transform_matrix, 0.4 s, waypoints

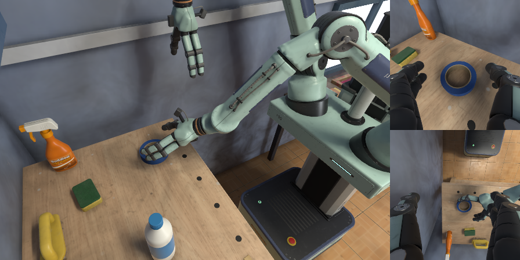R 550 -359 1201, 0 0 -100, 0 100 0, 152, tips 0 -92 177, 15 90 178, -15 90 178. L 717 -261 966, 64 -56 -53, -70 -70 -10, 138, tips 0 81 177, 15 -80 178, -15 -80 178. Camera 879 337 1581, -34 -64 -68, -88 47 0
right matrix: -1.000 -0.001 0.000 0.550 -0.001 1.000 0.000 -0.359 0.000 0.000 -1.000 1.201; gripper: 0.152; thumb: 0.000 -0.092 0.177; index: 0.015 0.090 0.178; middle: -0.015 0.090 0.178
left matrix: 0.316 -0.704 0.636 0.717 -0.431 -0.704 -0.565 -0.261 0.845 -0.095 -0.526 0.966; gripper: 0.138; thumb: 0.000 0.081 0.177; index: 0.015 -0.080 0.178; middle: -0.015 -0.080 0.178

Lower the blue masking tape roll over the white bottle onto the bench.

left matrix: 0.317 -0.704 0.636 0.730 -0.432 -0.704 -0.564 -0.274 0.845 -0.096 -0.527 0.932; gripper: 0.126; thumb: 0.000 0.074 0.177; index: 0.015 -0.074 0.178; middle: -0.015 -0.074 0.178
